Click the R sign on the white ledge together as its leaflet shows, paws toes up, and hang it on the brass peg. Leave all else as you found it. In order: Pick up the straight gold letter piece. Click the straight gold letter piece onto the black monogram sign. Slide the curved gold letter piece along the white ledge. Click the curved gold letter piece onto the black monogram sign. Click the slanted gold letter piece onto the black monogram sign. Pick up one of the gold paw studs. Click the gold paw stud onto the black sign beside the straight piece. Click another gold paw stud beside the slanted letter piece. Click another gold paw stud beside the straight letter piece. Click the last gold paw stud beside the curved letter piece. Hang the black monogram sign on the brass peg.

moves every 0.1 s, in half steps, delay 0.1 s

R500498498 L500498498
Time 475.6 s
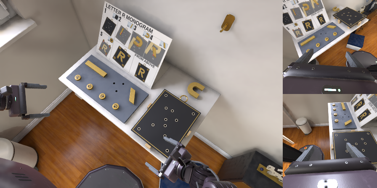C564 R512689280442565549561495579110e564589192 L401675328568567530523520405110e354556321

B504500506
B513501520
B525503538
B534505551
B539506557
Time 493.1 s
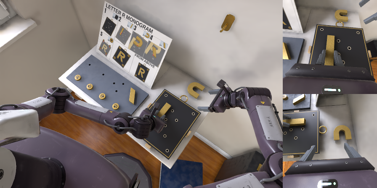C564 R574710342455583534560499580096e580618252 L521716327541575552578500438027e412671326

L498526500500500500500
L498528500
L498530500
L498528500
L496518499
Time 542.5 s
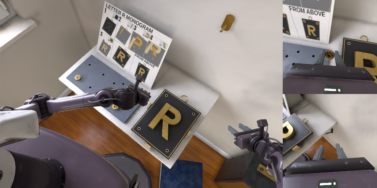C564 R600702308486575565598500520040e577615202 L505708353533578554586500448032e393675319

L587498474500466498500
L579498474500470498500
L558504481500478500500
L534510489500486500500
L515508496
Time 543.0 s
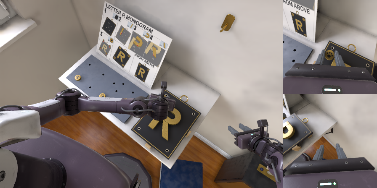C564 R600702307486574565598500520040e577614202 L526709347517577561596500474032e424670323

L503504496500498498500
hold
L498498500500500500500
hold
hold
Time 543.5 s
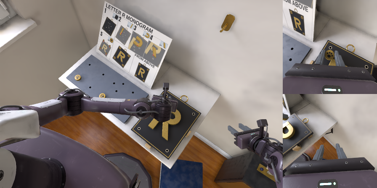C564 R600702308486574565598500520040e577614202 L527710347516577562597500475032e428669322

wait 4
L496498499
hold
hold
hold
L500498510
L505500521
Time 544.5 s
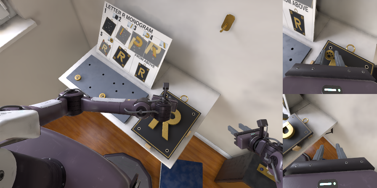C564 R600702308486574565598500520040e577614202 L527710347516577562597500475032e428669322

L509502530
L509504534
L505506529
L501508516
L499508506
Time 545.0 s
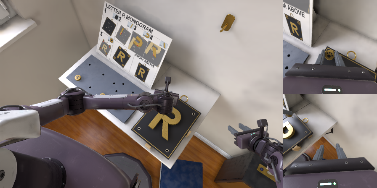C564 R600702308486575565598500520040e577614202 L529712355515577562597500475032e430668323

L498508502
L498506500
L498506498
L498508498
L498508500
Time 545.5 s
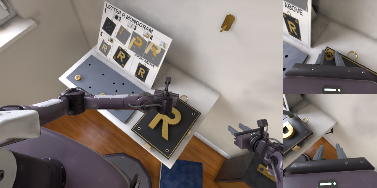C564 R600702308486574565598500520040e577614202 L530714356516577562597500475032e430668323

L496506499
hold
hold
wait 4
L496504499
L496510499
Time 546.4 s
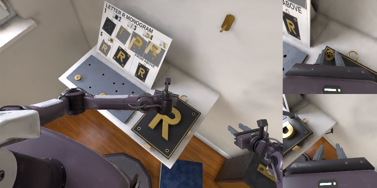C564 R600702308486574565598500520040e577614202 L530716356516577562597500475032e430668323

L496516499
L496522499
L496526499498502502500
L496530501
hold
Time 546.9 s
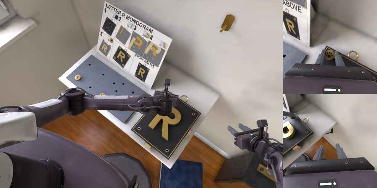C564 R599702307486574565598500521040e577614202 L530716355517576563597499475032e430668323

hold
L496516501
L496504501
L496496499
L496490499
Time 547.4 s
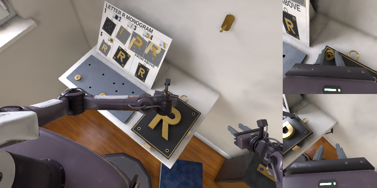C564 R600703308486575565598500520040e577615202 L530717356516577562597500475032e430668323

L496488499
hold
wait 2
L498496500
hold
hold
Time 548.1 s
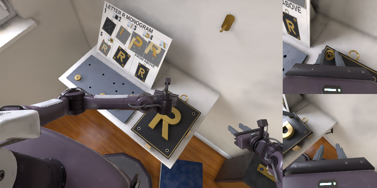C564 R600702308486574565598500520040e577614202 L530716356516577561597500475032e430668323

hold
L496502499
L498506500500500500514
hold
L498500498
hold
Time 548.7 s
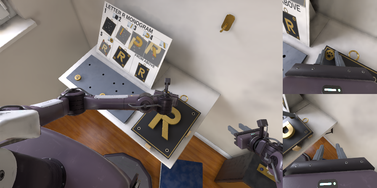C564 R600702308486574565598500520040e577614202 L530717356516578561597500475032e430668323

hold
hold
L496494499
L495474495
L489454494
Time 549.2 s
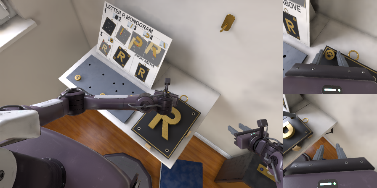C564 R600702308486574565598500520040e577614202 L529716356516577561597500475046e430668323

L458454499500504500500
L424468508500508500504
L404484517500508500500
L397496520500510500500
L395502519500510500500
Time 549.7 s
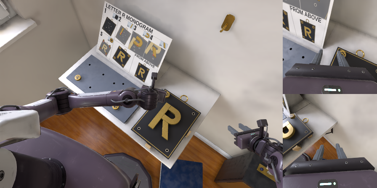C564 R599702308486574565598500521040e577614202 L513707357520577560595500469050e415671324

L397504520502510500500
L397504520502510500500e396506469
L395502519500510500500e398506453
L395502519500510500500e406502446
L397502522500510500500
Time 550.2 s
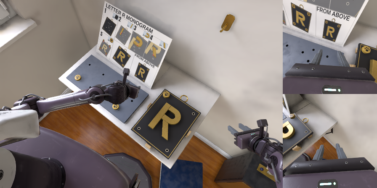C564 R599702308486574565598500520040e577615202 L485708363526577558592499460050e384674317

L397504520500510500500
L395502519502510500500
L395502519502510500500
L397502520500508500500e429458462
L397504520500508500500e430444470
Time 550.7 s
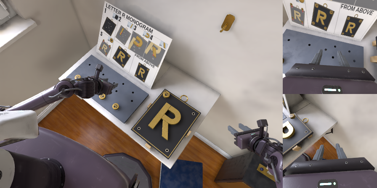C564 R599702308486574565598500520040e577615202 L457709369532577556587500451050e360668302

L395504519500510502500e426426480
L395502519500510500500e431412487
L397502520500510500500e437408486
L397502520500510500500e451418478
L397502520500510500500e465444464
